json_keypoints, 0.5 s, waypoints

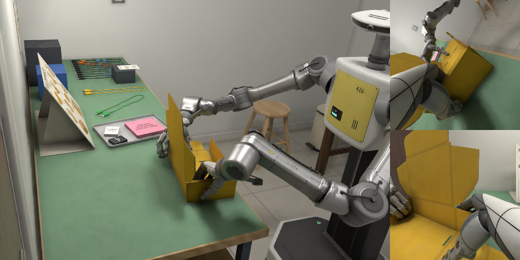R 749 -93 835, 2 71 -70, 95 21 24, 97, tips 10 -3 134, 25 110 135, 7 110 135, -11 111 131. L 743 146 825, 37 -12 -92, 12 99 -8, 4, tips 17 -41 132, 25 -61 133, 6 -61 134, -11 -62 130. Base. Camera 1107 1010 1510, -31 -84 -44, -95 32 7
{"right": {"points": [746.8, -178.7, 919.0, 694.0, -105.4, 820.9, 804.5, -81.0, 848.9], "thumb": [9.9, -2.5, 134.3], "index": [24.8, 110.4, 135.4], "middle": [6.8, 110.0, 135.4], "ring": [-11.2, 110.9, 131.3]}, "left": {"points": [699.4, 160.2, 936.3, 744.7, 158.1, 824.6, 741.8, 134.5, 826.4], "thumb": [17.1, -40.6, 132.2], "index": [24.5, -60.7, 133.3], "middle": [6.2, -60.6, 134.1], "ring": [-11.2, -62.0, 129.9]}, "base": [0.0, 0.0, 0.000]}

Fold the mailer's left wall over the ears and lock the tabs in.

{"right": {"points": [744.8, -176.6, 912.9, 693.5, -104.0, 813.0, 804.9, -78.9, 844.0], "thumb": [10.0, -4.4, 133.6], "index": [25.4, 111.9, 134.9], "middle": [6.8, 110.2, 135.4], "ring": [-11.2, 110.9, 131.2]}, "left": {"points": [664.5, 159.0, 915.4, 741.5, 153.1, 822.9, 738.6, 133.2, 824.0], "thumb": [8.1, -66.5, 120.3], "index": [23.5, -50.7, 130.3], "middle": [5.8, -52.6, 129.9], "ring": [-11.2, -59.6, 130.0]}, "base": [0.1, 0.1, 0.000]}
